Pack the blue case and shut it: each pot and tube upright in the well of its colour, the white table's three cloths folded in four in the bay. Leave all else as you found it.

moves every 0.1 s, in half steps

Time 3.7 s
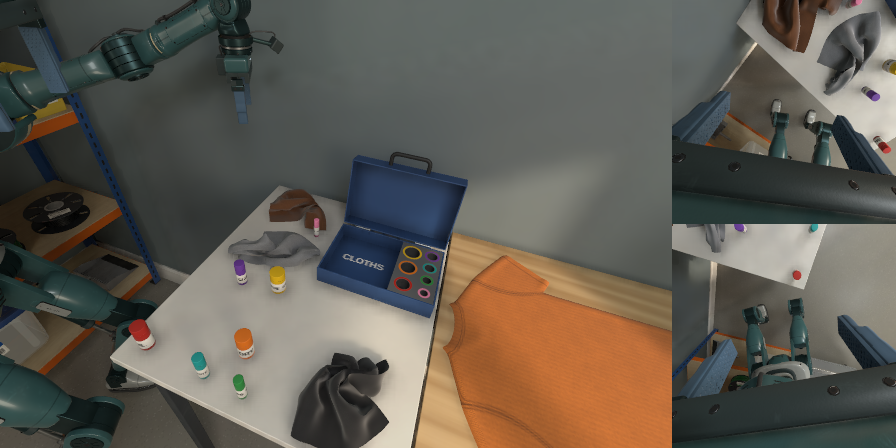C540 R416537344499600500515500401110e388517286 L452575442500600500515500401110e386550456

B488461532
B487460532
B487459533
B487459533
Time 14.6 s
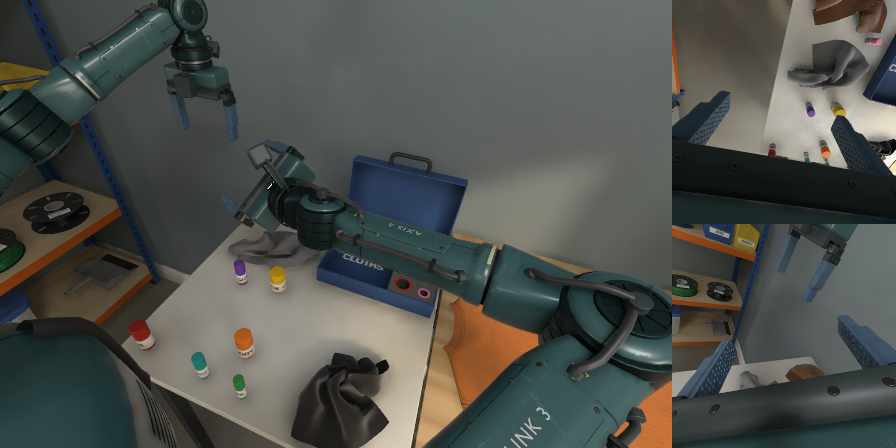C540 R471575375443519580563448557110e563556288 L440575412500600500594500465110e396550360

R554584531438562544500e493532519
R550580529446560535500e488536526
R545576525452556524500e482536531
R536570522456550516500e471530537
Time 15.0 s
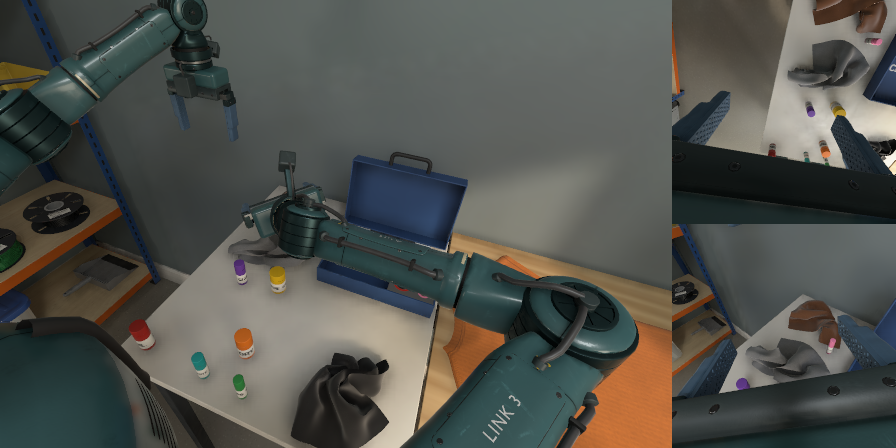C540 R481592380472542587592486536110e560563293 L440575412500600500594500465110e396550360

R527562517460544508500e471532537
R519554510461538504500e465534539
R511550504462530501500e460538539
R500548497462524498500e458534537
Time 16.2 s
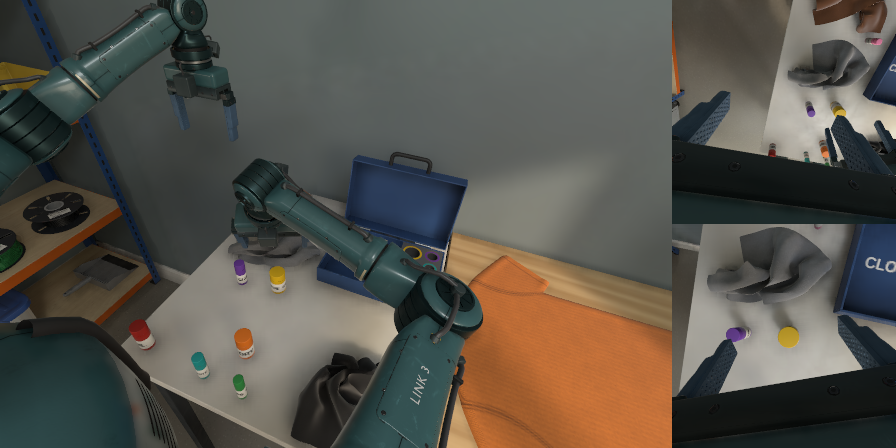C540 R479615374498592540600499506110e539582310 L440575412500600500594500465110e396550360

R491508486487500500500e488510505
R495504491
R497502497497500500500
hold
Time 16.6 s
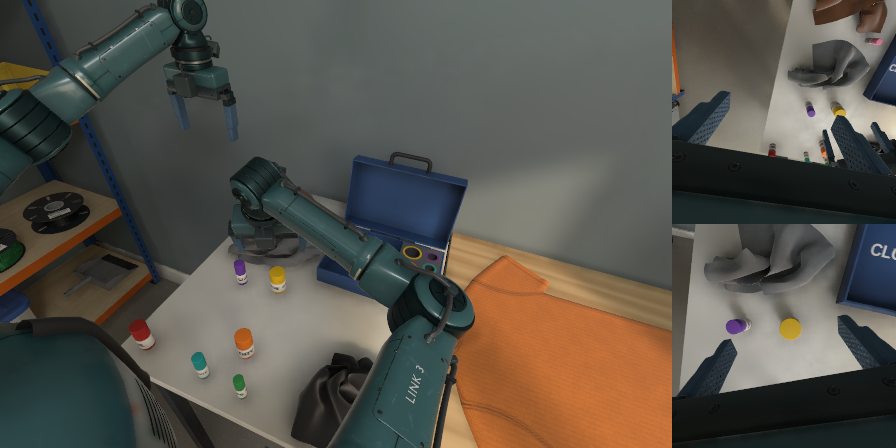C540 R477617372498594534600500506110e537583311 L440575412500600500594500465110e396550360

R501500502
hold
R500500500500500500460
R500504500500500500460
R500510500500500500460
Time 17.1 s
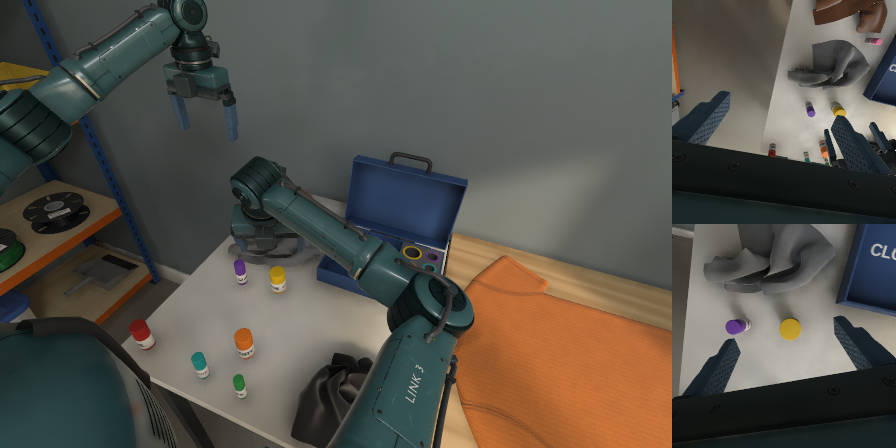C540 R477617372498594534600500506097e537583311 L440575412500600500594500465110e396550360

R503520500500500500460
R503530500500498500468
R503540500
R501544502501500502500
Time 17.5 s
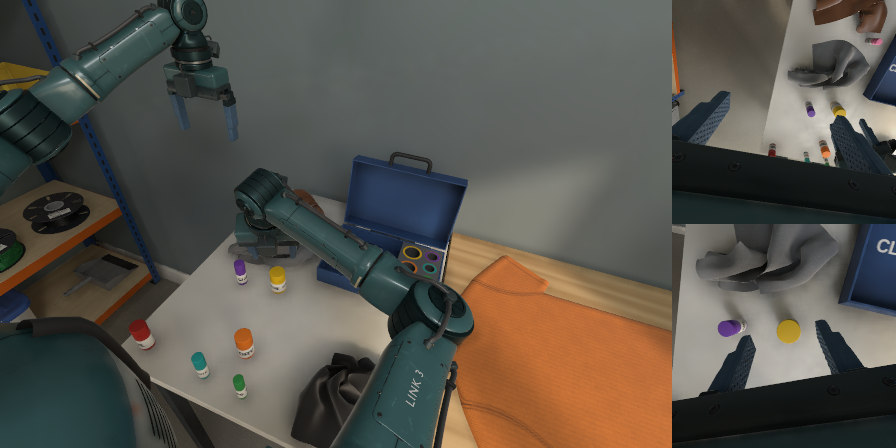C540 R478623372498594534600500506061e538586310 L440575412500600500594500465110e396550360

R501546502
R501546502
R503544500
R502536499
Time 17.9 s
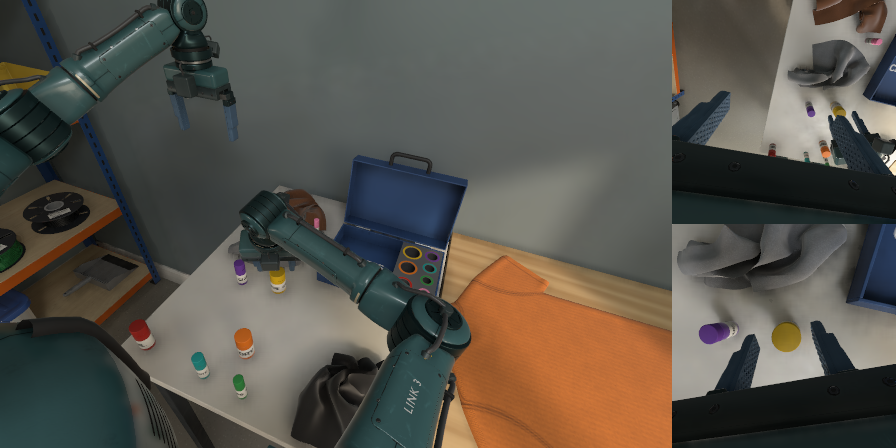C540 R478632372498594534600500506056e538592308 L440575412500600500594500465110e396550360

R500526500
R500516500
R500508500
hold
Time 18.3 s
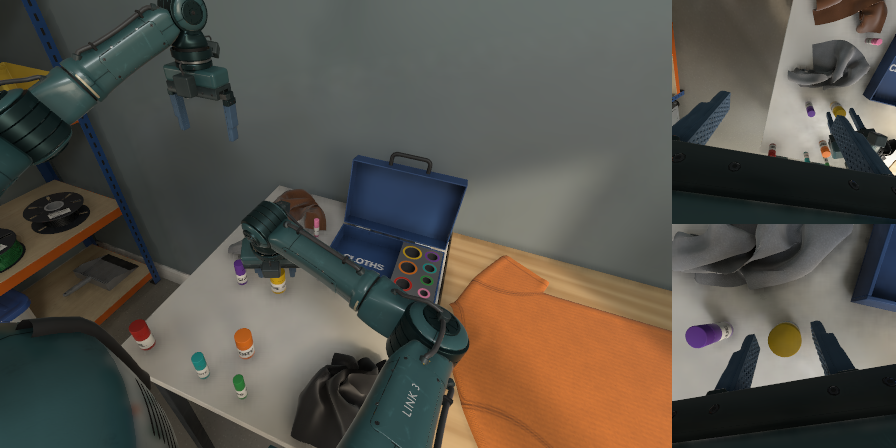C540 R478637372498594534600500506056e538594308 L440575412500600500594500465110e396550360

hold
R500500500500500500496
hold
R500500500500500500496
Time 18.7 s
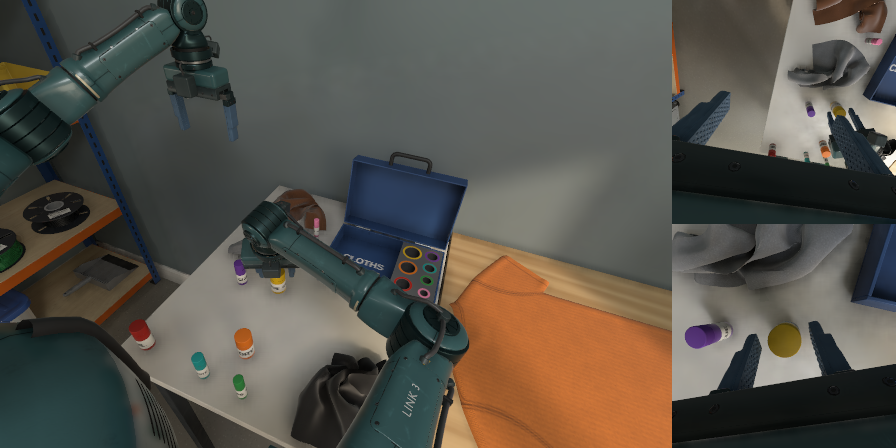C540 R478637372498594534600500506052e538594308 L440575412500600500594500465110e396550360

hold
R500500500500500500496
hold
R500500500500500500496
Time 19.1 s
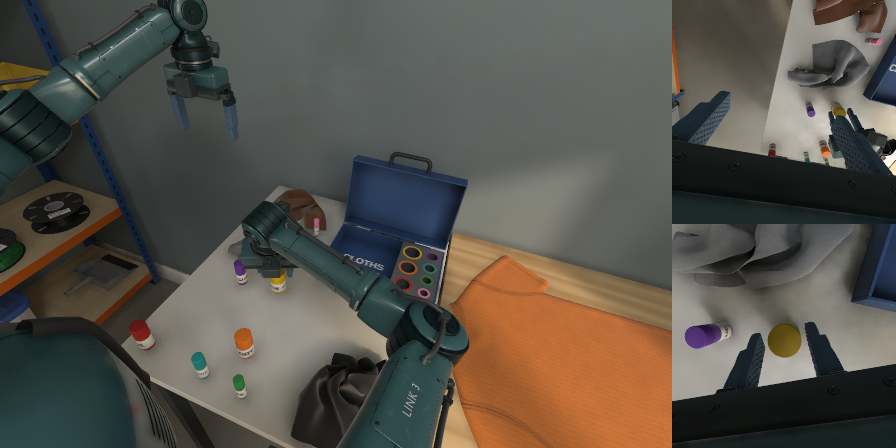C540 R478637372498594534600500506044e538594308 L440575412500600500594500465110e396550360

hold
R500500500500500500496
hold
R500500500500500500496
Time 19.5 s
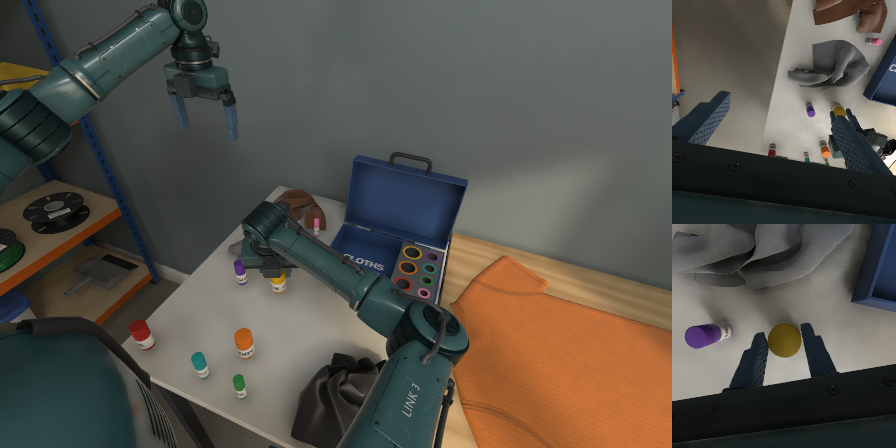C540 R478637372498594534600500506033e538594308 L440575412500600500594500465110e396550360

hold
R500500500500500500496
hold
R500500500500500500496
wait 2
R500492500
R500480500
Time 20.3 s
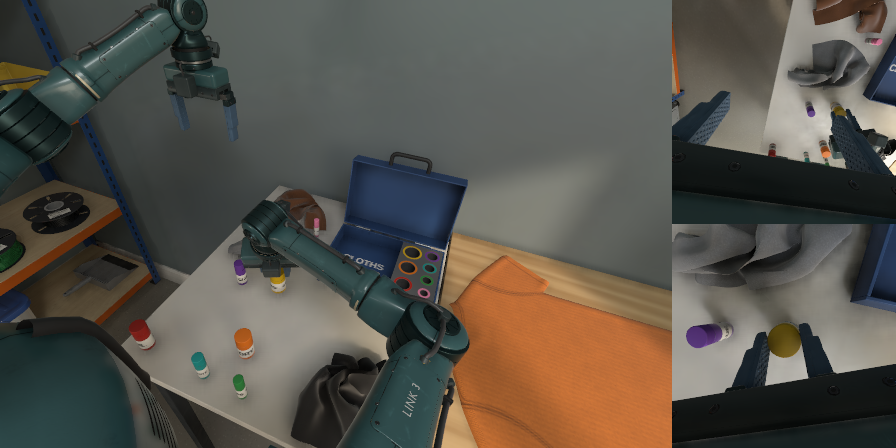C540 R478636372498594534600500506033e538593308 L440575412500600500594500465110e396550360

R500460500
R500444500
R511430504e508458509
R525430508500502500500
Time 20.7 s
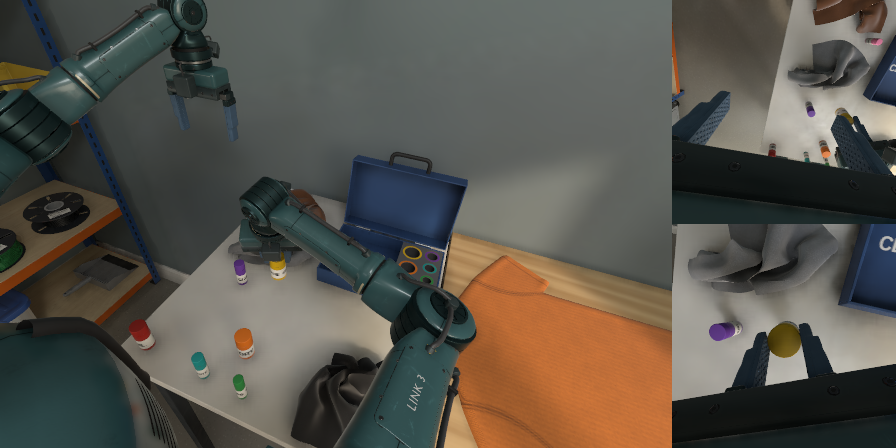C540 R480623373498594535600500506033e538588309 L440575413500600500594500465110e396550360

R550450513500508500500
R568476519499512498500
R580490524499514498500
R583498525500514500500
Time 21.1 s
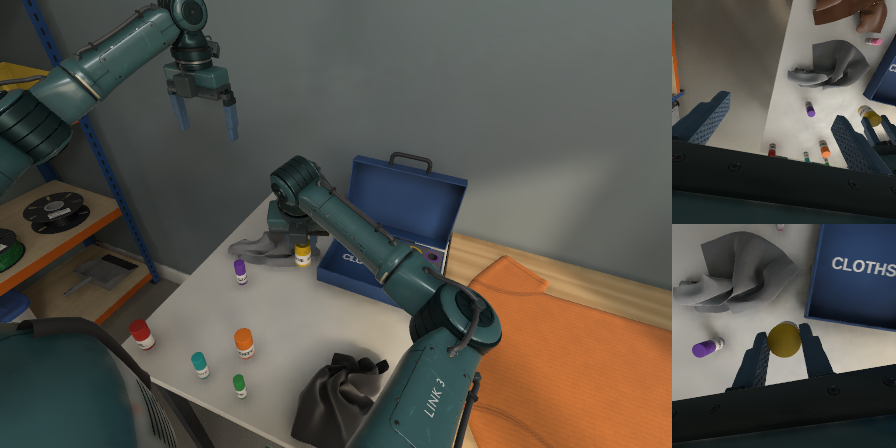C540 R495618377501594534600500497033e544583307 L440575412500600500594500465110e396550360

R582500523500514500500
R582500523500512500500
R582500523500512500500
R582502523500514500500
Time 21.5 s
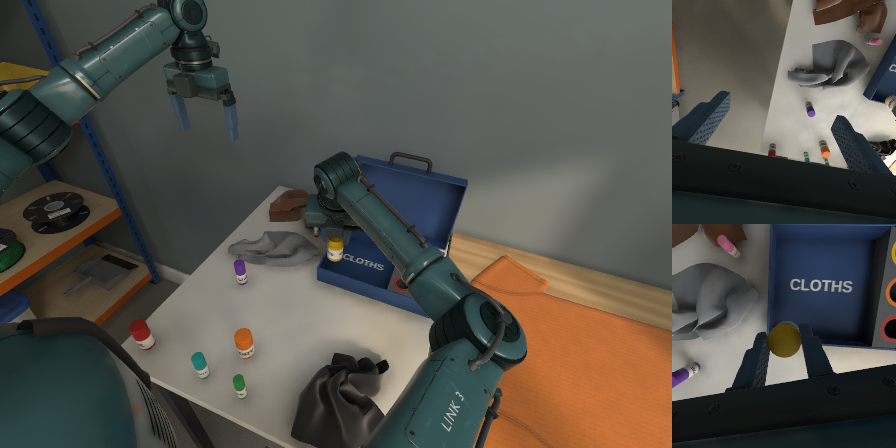C540 R512618382504594534599500488033e549583303 L440575412500600500594500465110e396550360

R582500523500514500500
R580498524502512499500
R582500523502512499500e512488493
R583500525500514500500e507486496
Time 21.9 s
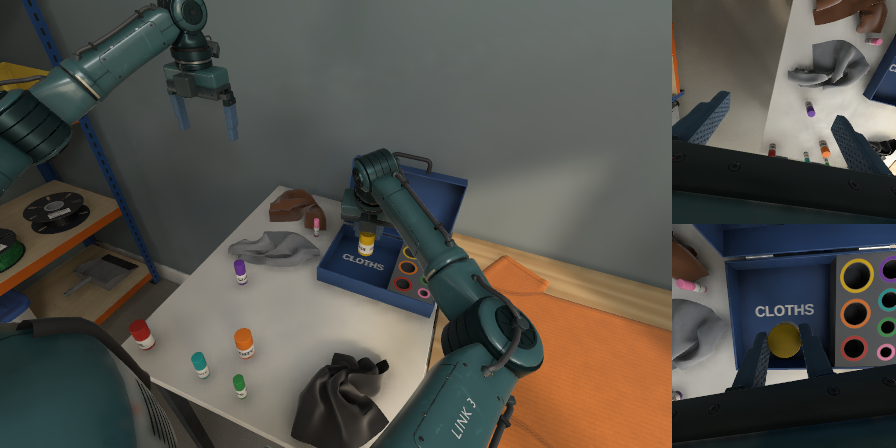C540 R530618387507594533598500478033e552581301 L440575412500600500594500465110e396550360

R582500523500514500500e504486499
R579498523502512499500
R582500523502512499500
R579500523500514500500
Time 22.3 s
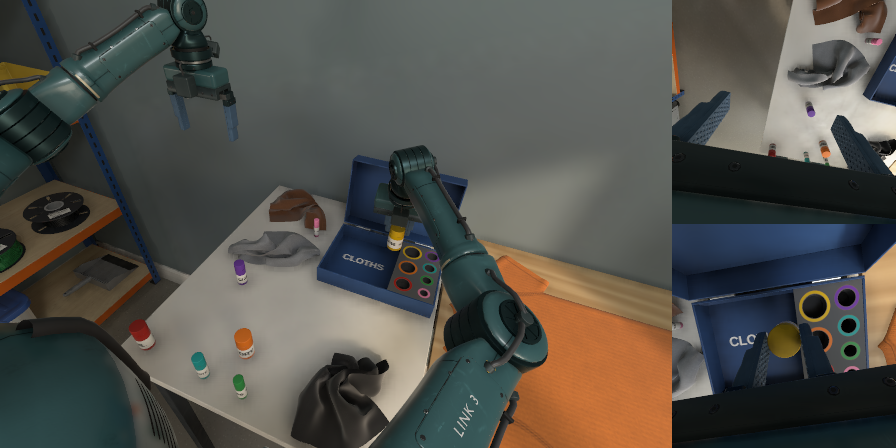C540 R548618392510594532595500469033e552579301 L440575412500600500594500465110e396550360

R572504521499512498500
R557510518500510497500
R535516510502506499500
R511516504
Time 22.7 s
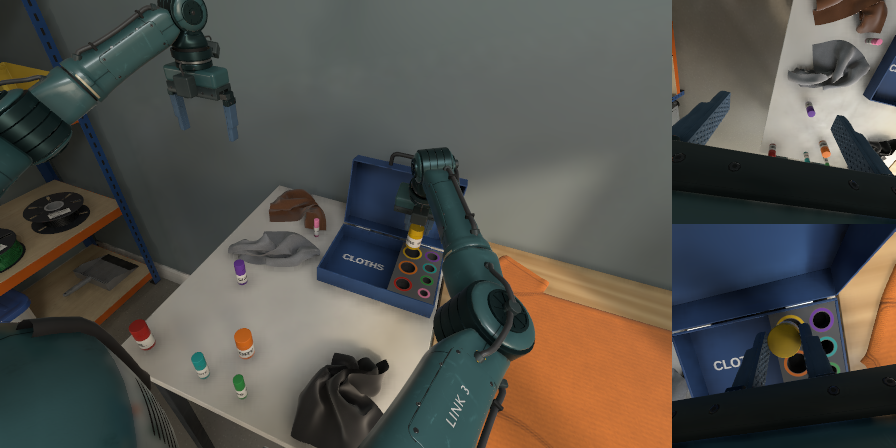C540 R558621395513594532593500463033e549578304 L440575413500600500594500465110e396550360

R502512499
hold
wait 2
R500502500
R501506502
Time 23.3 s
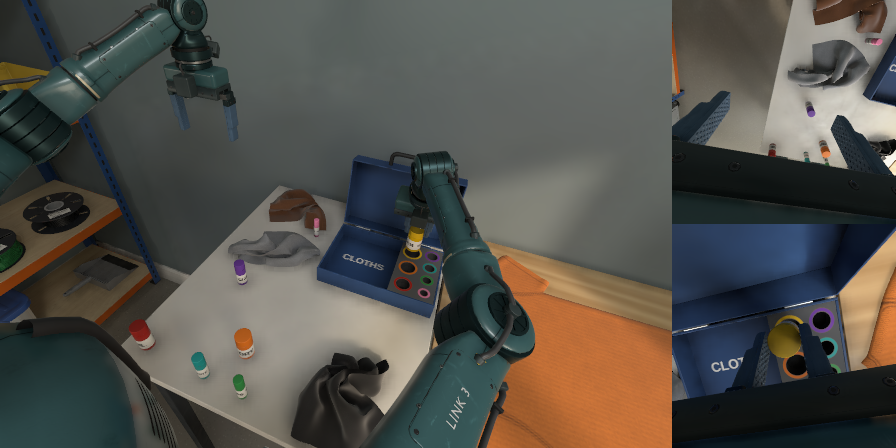C540 R558622395513594532593500463033e550579303 L440575412500600500594500465110e396550360

R503510500
R503510500
R503510500501500502500
R503510500
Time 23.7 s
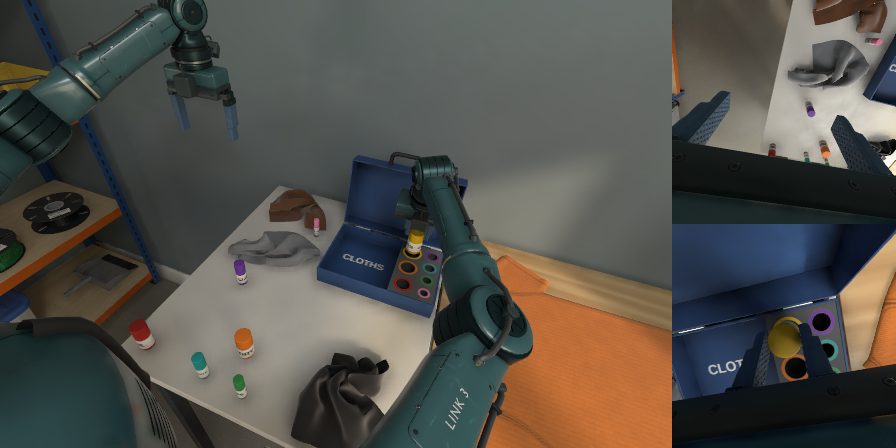C540 R559624395512594532593500463033e549580303 L440575412500600500594500465110e396550360

R502512499
R500512500
R500510500
R500510500
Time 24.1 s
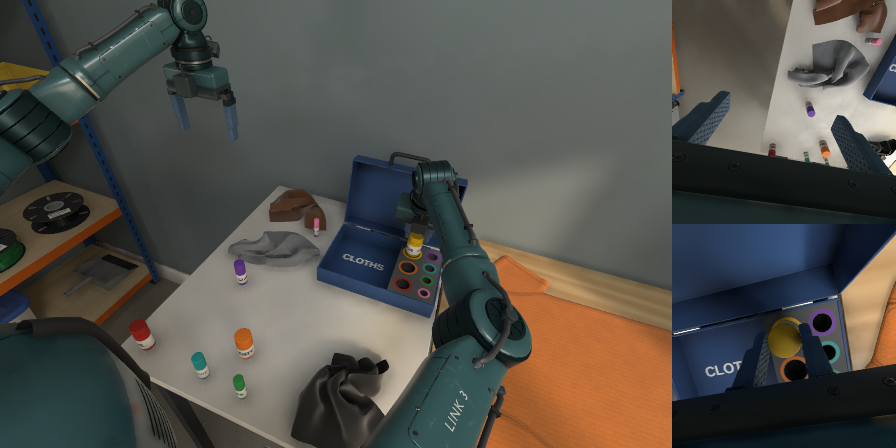C540 R559626395512594532593501463033e549581303 L440575412500600500594500465110e396550360

R500498500
hold
hold
hold
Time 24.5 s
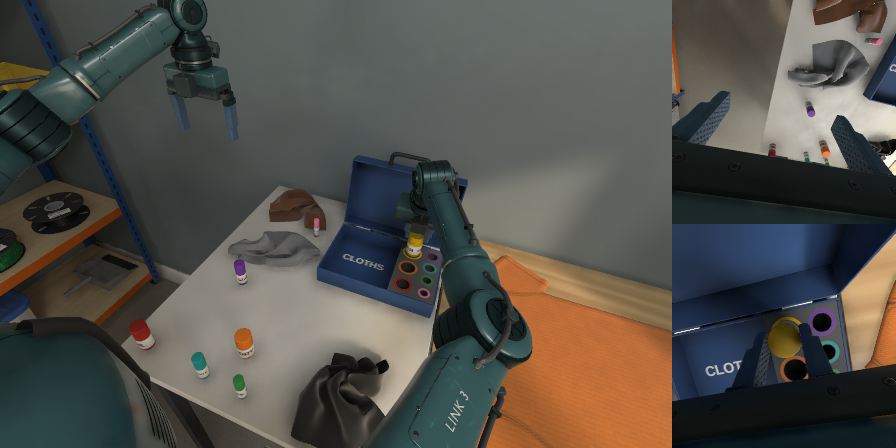C540 R559626395512594532593501463033e550581303 L440575412500600500594500465110e396550360

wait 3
R499502498
R500506497
R500508497
R500508500
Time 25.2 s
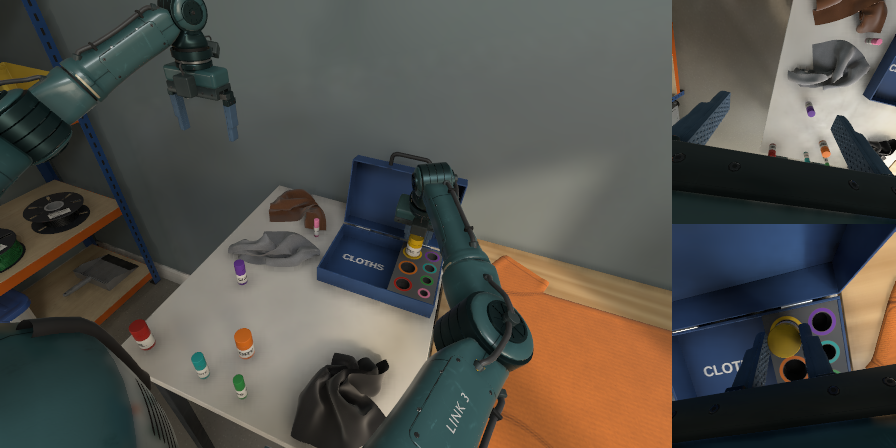C540 R559627395512594532593501463033e550582302 L440575412500600500594500465110e396550360

R500508500
R500508500
R500508500
R500508500
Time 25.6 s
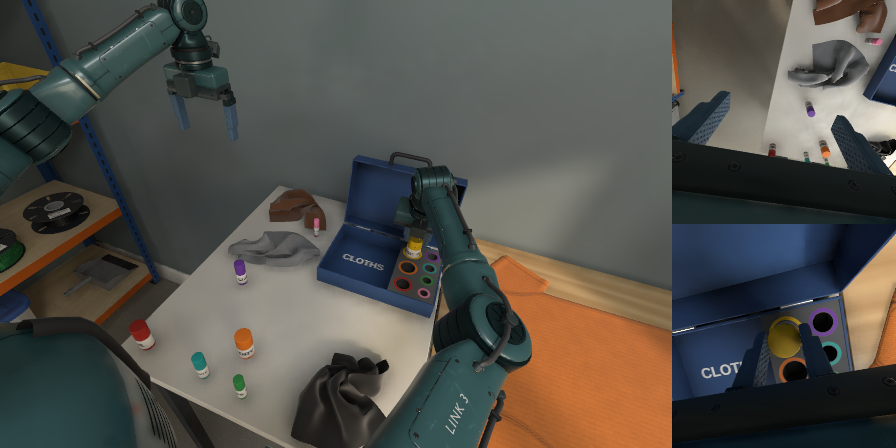C540 R559629395512594532593501463033e550582302 L440575412500600500594500465110e396550360

R500508500
R500508500
R500508500
R500508500
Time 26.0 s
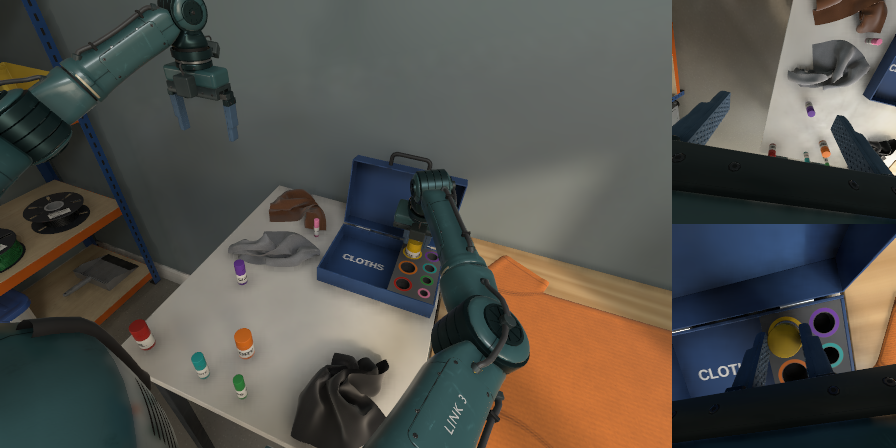C540 R559631395512594532593501463033e550583302 L440575412500600500594500465110e396550360

R500508500
R500508500
R500508500
R500508500
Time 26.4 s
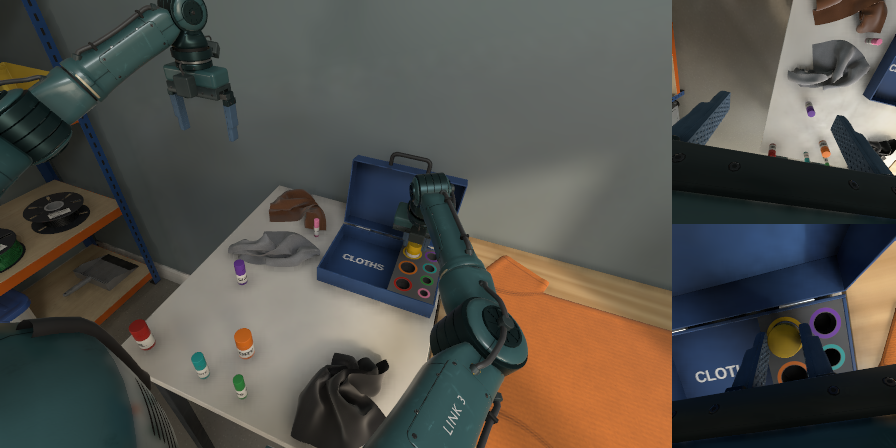C540 R559632395512594532593501463033e549584302 L440575412500600500594500465110e396550360

R500508500
R500510500
R500500500
hold
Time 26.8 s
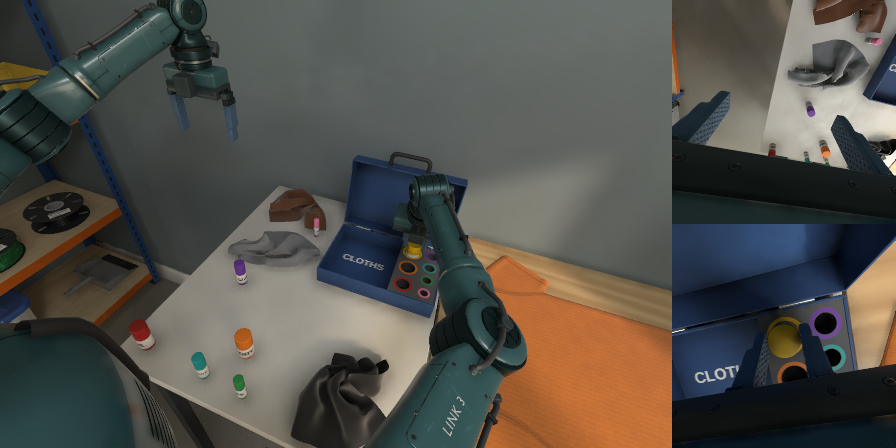C540 R559632395513594533593500463033e549584302 L440575412500600500594500465110e396550360

hold
hold
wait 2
R500500500500500500515
R500500500500500500509
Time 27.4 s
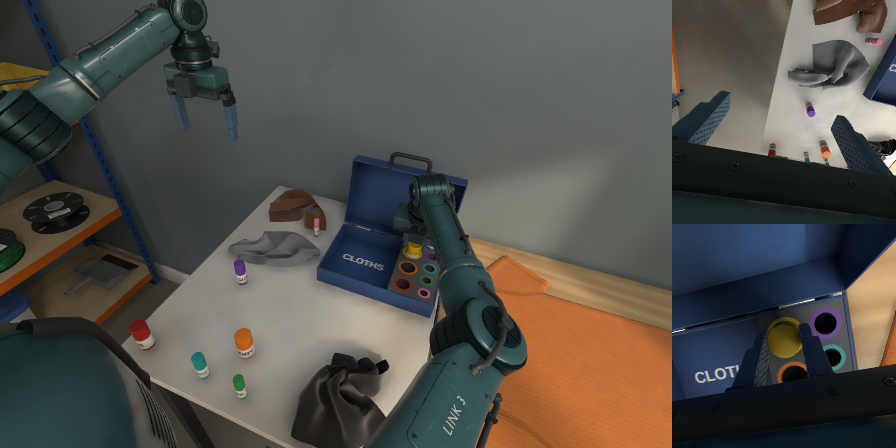C540 R559632395512594532593501463033e549584302 L440575412500600500594500465110e396550360

hold
hold
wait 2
R500492500
R500480500
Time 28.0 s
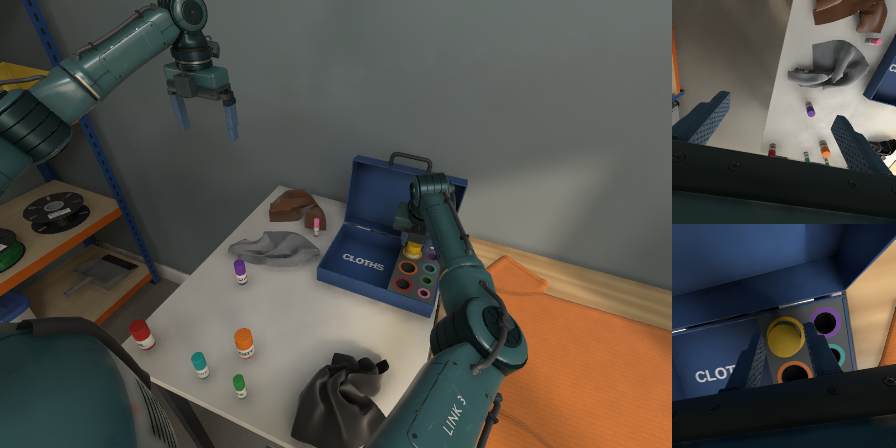C540 R559631395512594532593501463042e549584302 L440575412500600500594500465110e396550360

R497460500
R492448499
R469450494500496500500
R444464489500490500500
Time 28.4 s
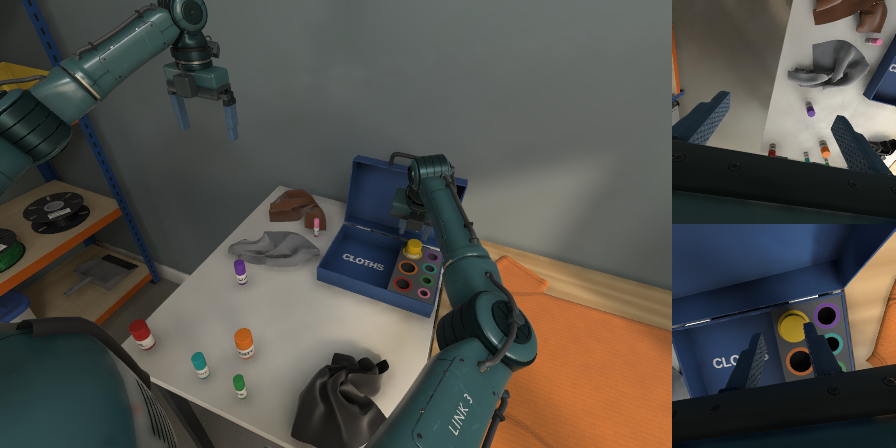C540 R554622394511594533594501465042e551581302 L440575412500600500594500465110e396550360

R426480486499488498500
R420494486497488500500
R416500487498486501500
R418500485500486500500e497504503
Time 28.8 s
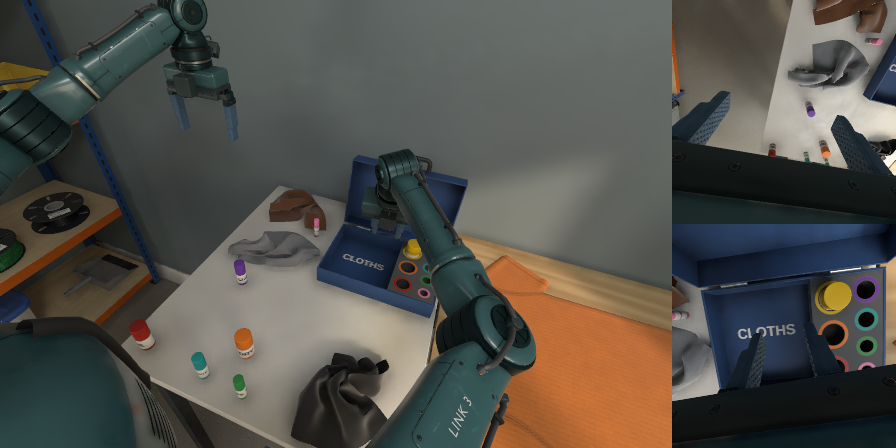C540 R539620391509594533596500473042e551582302 L440575413500600500594500465110e396550360

R418500485500486500500
R418500485498488501500
R415502485498488501500
R416500484500486500500
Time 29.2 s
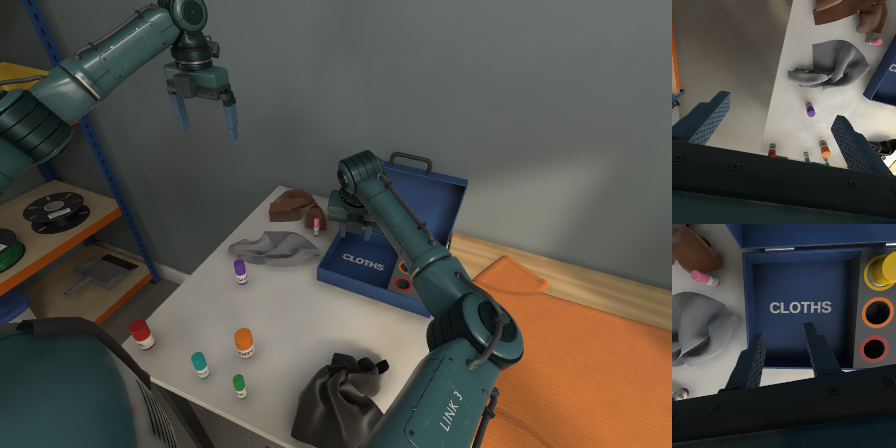C540 R521620388506594534598500483042e548583303 L440575412500600500594500465110e396550360

R418500485500486500500
R418500485500486500500
R418500485500486500500
R416500484500488500500e474498519
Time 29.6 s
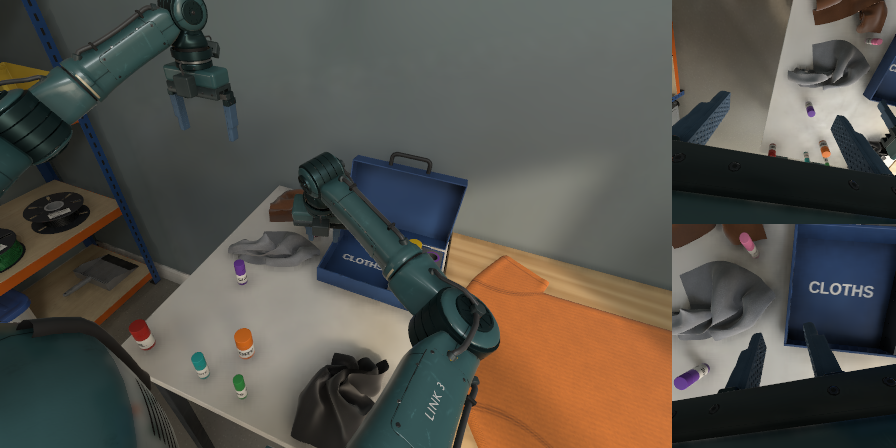C540 R503620385503594534600500493042e544585307 L440575412500600500594500465110e396550360

R416500484498488501500
R418498485498486501500
R416500487500486500500
R415500485500486500500
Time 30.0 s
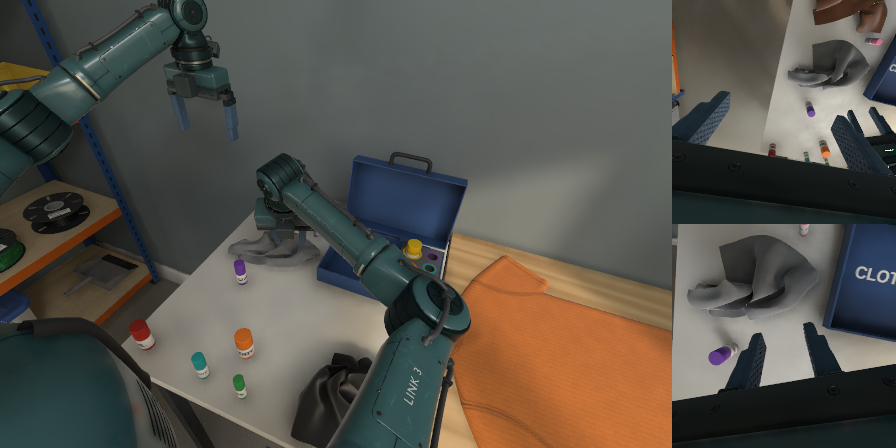C540 R483620381499594534600500504042e536585311 L440575412500600500594500465110e396550360

R416500484500486500500
R418500485500488500500
R418500485500488500500
R420502486500488500500
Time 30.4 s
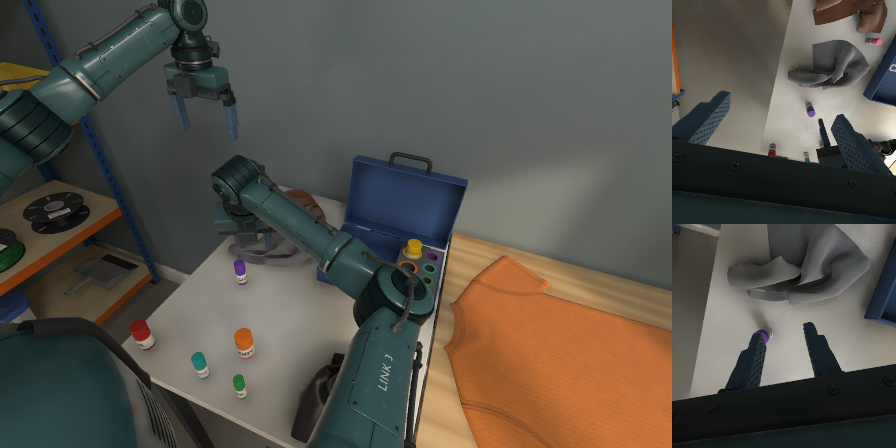C540 R465620378496594534599500513042e526585316 L440575412500600500594500465110e396550360

R436514488501490502500
R455528490501492502500e478508505
R478530495
R492522499
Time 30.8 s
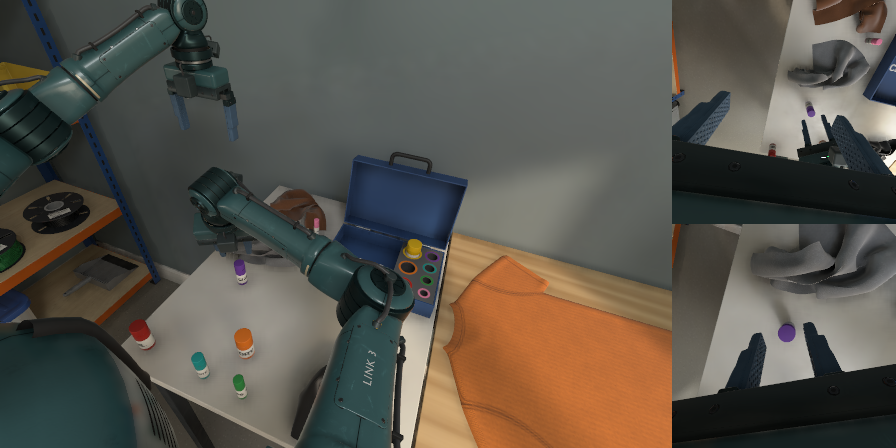C540 R457625376494594534598500518042e521587317 L440575412500600500594500465110e396550360

R500514500
hold
hold
hold
R500504500
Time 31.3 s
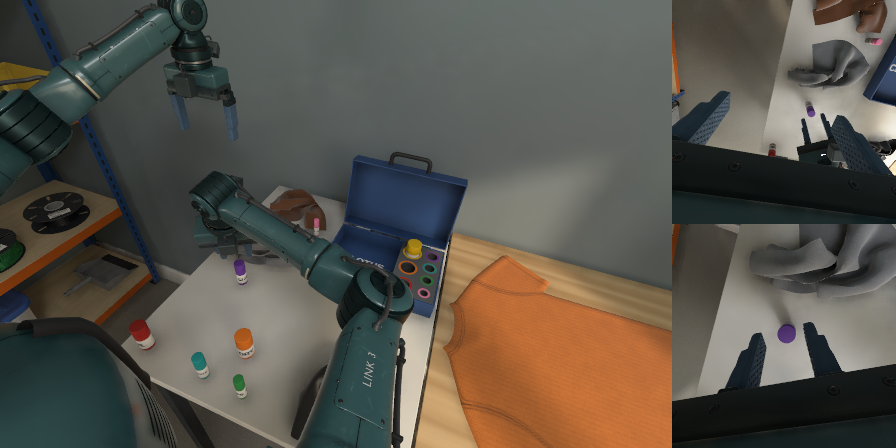C540 R457626376494594534598500518042e521588317 L440575412500600500594500465110e396550360

R501510502
R501522502
R500530503
R498534501
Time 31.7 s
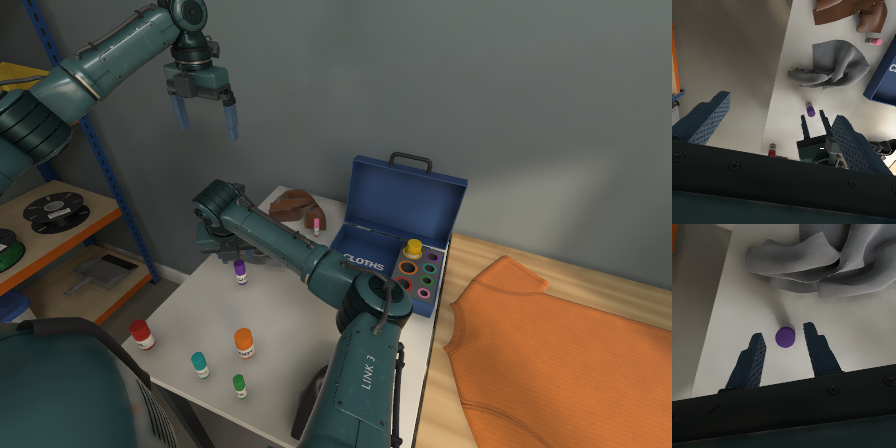C540 R457630377494594534598500518042e521590316 L440575412500600500594500465110e396550360

R500532500
R502524499
R500516500
R498508501
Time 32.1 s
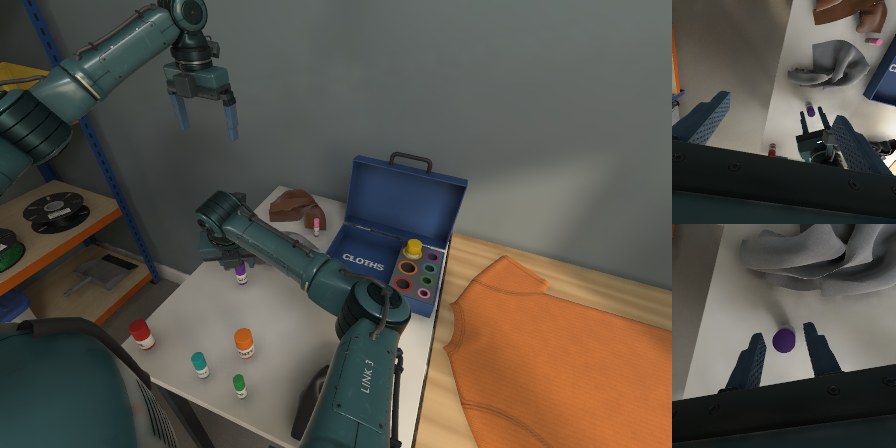C540 R457636377494594534598500518042e521593315 L440575412500600500594500465110e396550360

hold
hold
R500500500498500501496
hold
R500500500500500500496
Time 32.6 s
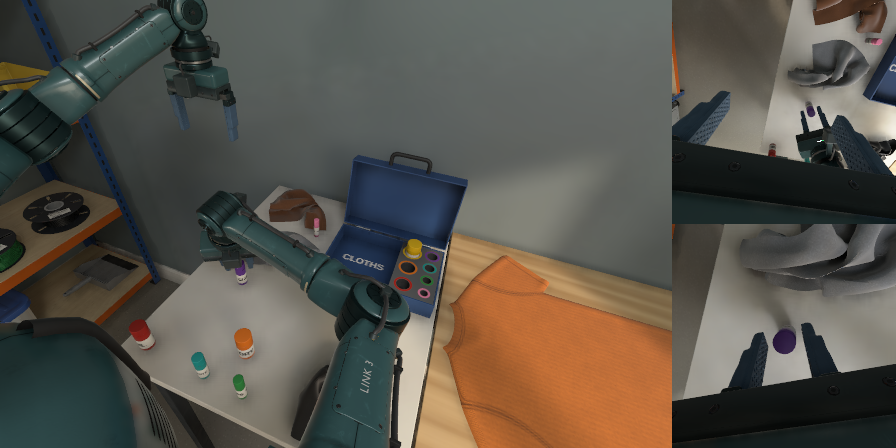C540 R457636377493594533598501518038e520593315 L440575412500600500594500465110e396550360

hold
R502498499500500500496
hold
R501500502500500500496
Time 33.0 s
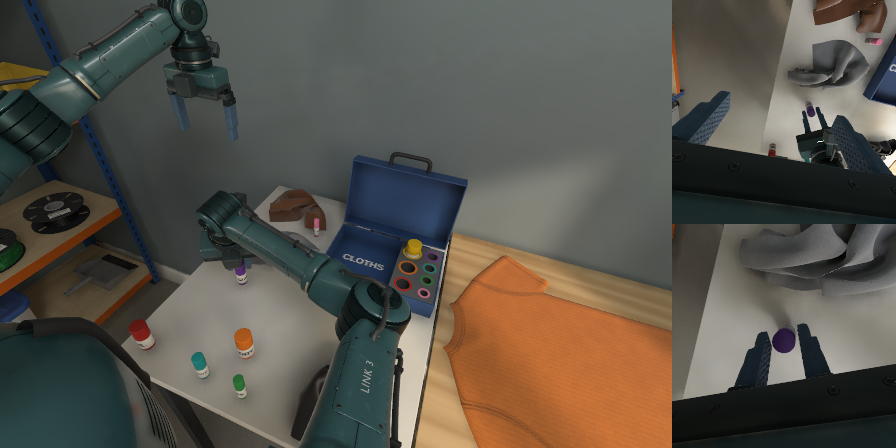C540 R457636377493594533598501518030e521593315 L440575412500600500594500465110e396550360

hold
R500500500500500500496
R499500498
R500500500500500500496
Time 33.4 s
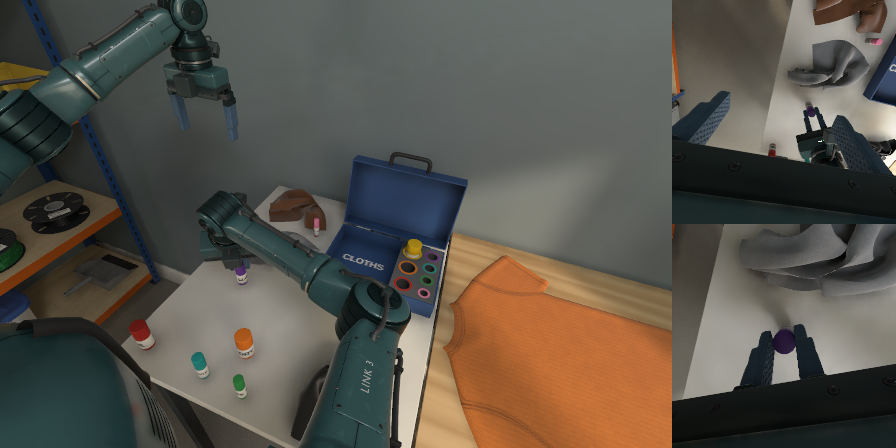C540 R457636377493594533598501518022e521593315 L440575412500600500594500465110e396550360

hold
R500500500500500500496
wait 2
R500490500
R500478500
R500460500
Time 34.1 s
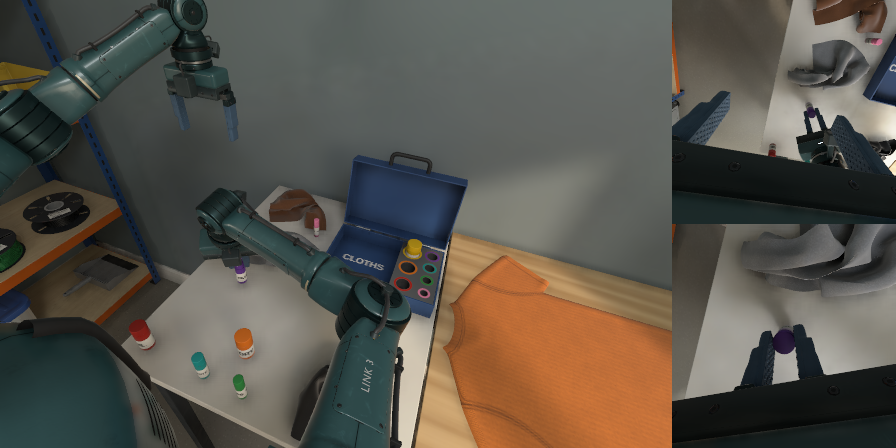C540 R457634377493594533598501518021e521592316 L440575412500600500594500465110e396550360

R500444500
R504430499
R516424500
R541440502499506498500e526464500
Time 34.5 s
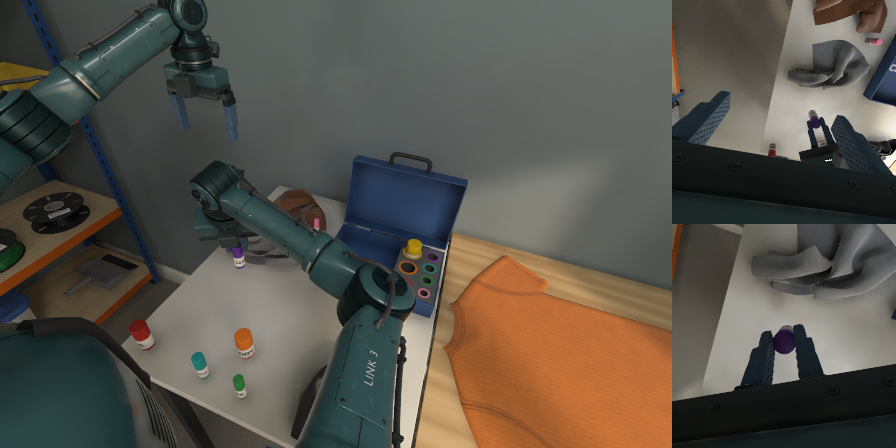C540 R458620377493594534598501518021e521585317 L440575412500600500594500465110e396550360

R565464503499510498500
R579482504500512500500
R586494504500514500500
R586500504500514500500
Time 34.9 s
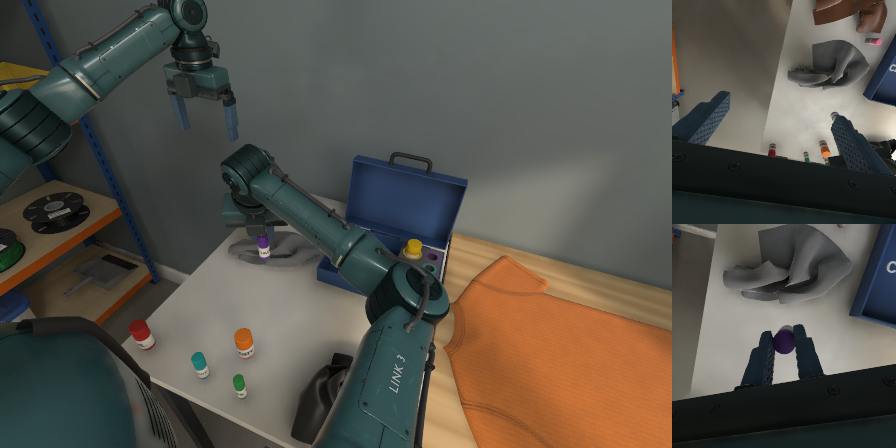C540 R474614378497594534600500509021e532583314 L440575412500600500594500465110e396550360

R586500504500514500500
R586500504500514500500
R586500504500514500500
R586500504499514498500e544494471
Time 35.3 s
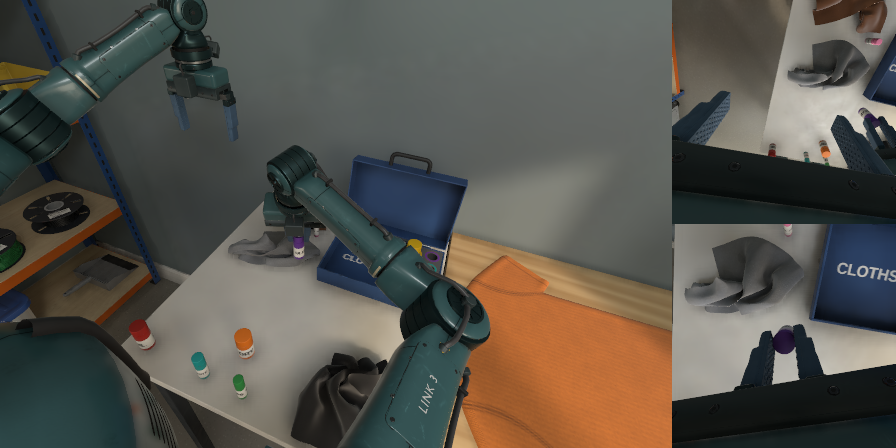C540 R493614378500594534600501499021e542584308 L440575412500600500594500465110e396550360

R586498504500514497500e543494470
R586498504502512499500e540496470
R586500504500512500500e535498471
R586500504500514500500e532494473
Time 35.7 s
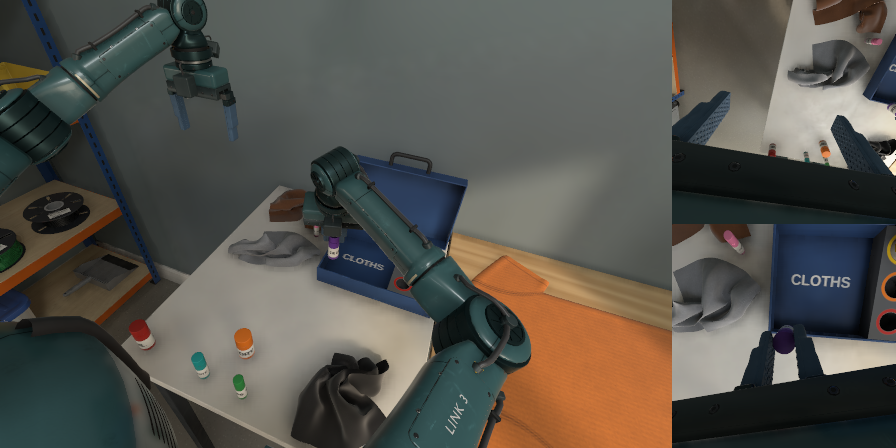C540 R512614379504594534599500489021e551583302 L440575412500600500594500465110e396550360

R585500502500514500500
R586498504500514500500
R586498504500514500500
R586500504500514500500
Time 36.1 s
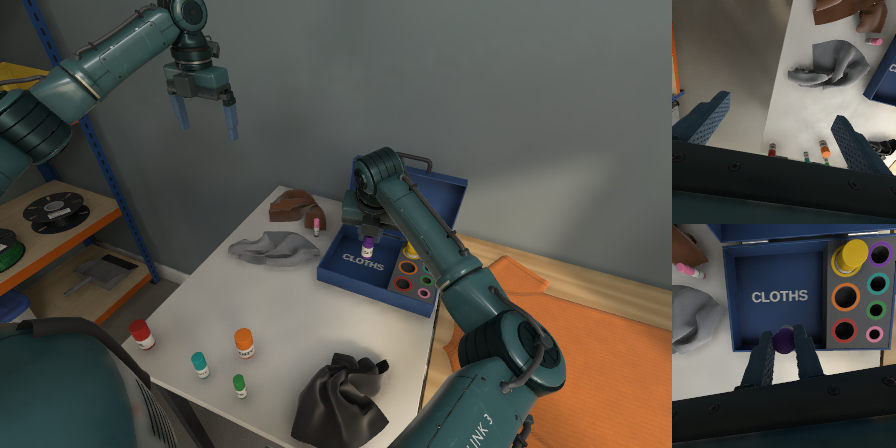C540 R530614380507594533598500479021e557582296 L440575412500600500594500465110e396550360

R585500505502514499500
R584500511500514497500
R584500516499512498500
R582500523500510500500
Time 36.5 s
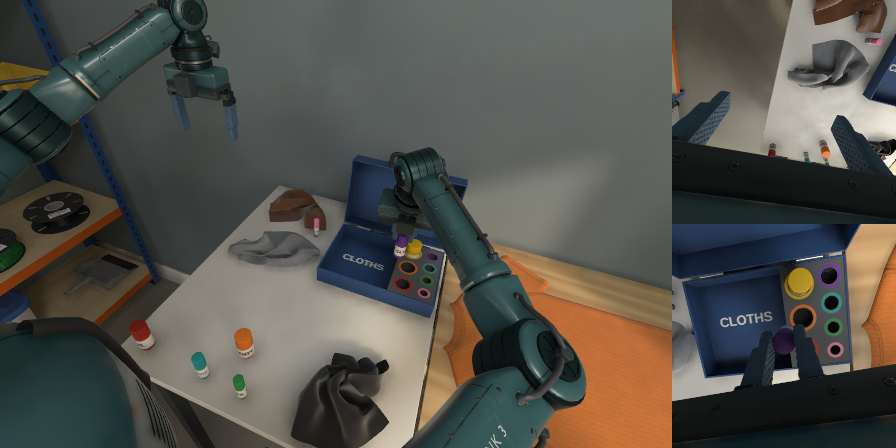C540 R548614382511594532595499470021e559581294 L440575412500600500594500465110e396550360

R580500530500508500500
R576500538502506499500
R569504542502504499500
R556516536502504499500
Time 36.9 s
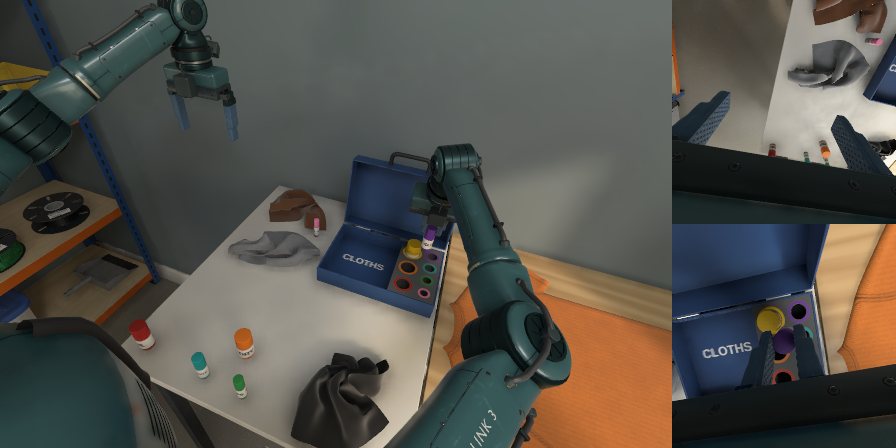C540 R565615389512594532594500465021e555578298 L440575412500600500594500465110e396550360

R541524528
R523526515
R507522505
R500514500
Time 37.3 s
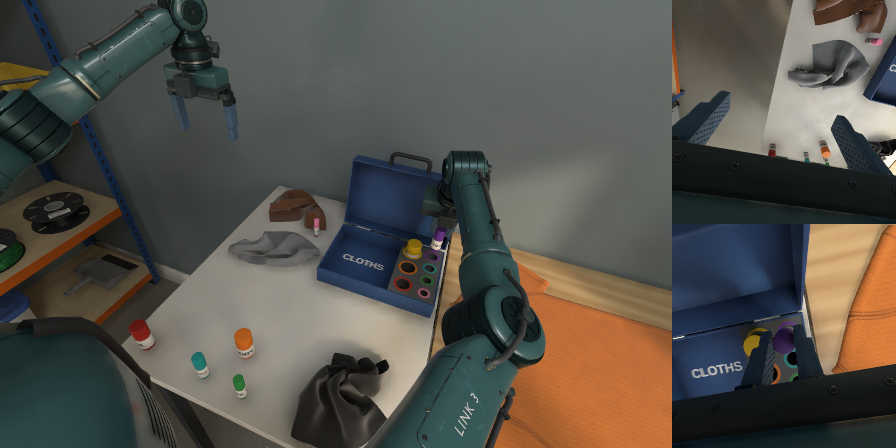C540 R571620393513594532593500464021e551578302 L440575413500600500594500465110e396550360

hold
hold
hold
R500502500
R500506500498500501500
